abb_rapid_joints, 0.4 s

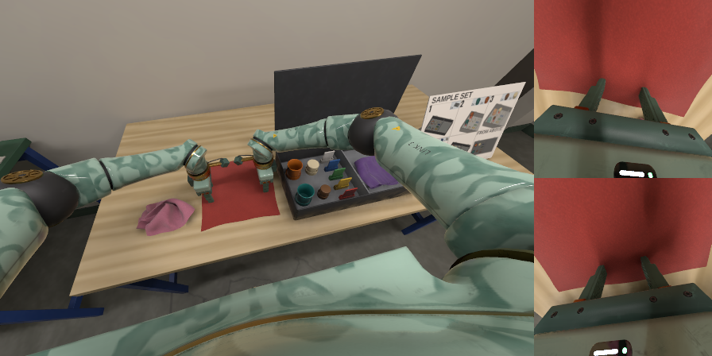R joints 78 15 -110 68 -118 73 -52, 506 -99 13, 0 0 -100, 100 -2 0, 61. L joints 76 17 -105 68 -122 76 -57, 510 111 15, 0 0 -100, -100 2 0, 60. Torso joints 379. Base. Head -14 55. Camera 122 -17 605, 56 -14 -82, -24 -97 0
T_ROB_R: MoveAbsJ [78.3,14.9,-109.8,67.6,-117.5,73.0,-51.6], vmax, fine, tool0;
T_ROB_R: g_MoveTo 61.1;
T_ROB_L: MoveAbsJ [76.1,17.2,-105.0,68.0,-122.0,76.0,-56.7], vmax, fine, tool0;
T_ROB_L: g_MoveTo 60.0;
Set_torso [379.1];
Set_base [0.0,0.0,0.0];
Set_head [-13.9,55.0];

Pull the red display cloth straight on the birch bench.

T_ROB_R: MoveAbsJ [77.9,14.6,-109.9,67.1,-117.9,72.5,-51.3], vmax, fine, tool0;
T_ROB_R: g_MoveTo 58.1;
T_ROB_L: MoveAbsJ [75.4,16.8,-105.0,66.8,-121.8,75.4,-57.1], vmax, fine, tool0;
Set_base [0.2,-0.1,0.0];
